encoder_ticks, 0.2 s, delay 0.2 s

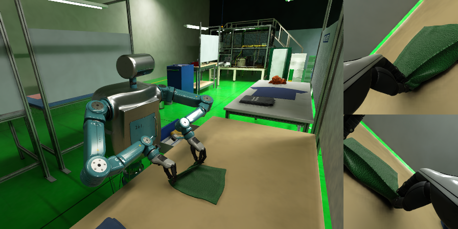R joints 67 37 -98 134 -6 -98 96, 437 -105 836, 35 0 -94, 94 0 35, 0, tips 16 37 125, 22 50 126, 3 49 126. L joints 85 35 -103 127 26 -87 100, 456 102 835, 8 0 -100, -100 -1 -8, 1, tips 14 -36 126, 21 -52 126, 3 -53 127. Torso joints 253. Base. Camera 893 -675 1435, -58 74 -34, 79 61 -3
2806,2465,927,3573,1981,935,3141,0,16,37,125,22,50,126,3,49,126,3017,2446,876,3493,2339,1061,3191,1,14,-36,126,21,-52,126,3,-53,127,253,0,0,2048

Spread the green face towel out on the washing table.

2799,2467,923,3576,1975,933,3143,0,20,77,103,18,24,112,5,35,118,3022,2445,865,3494,2347,1063,3197,0,20,-79,103,18,-25,111,5,-37,117,253,0,0,2048
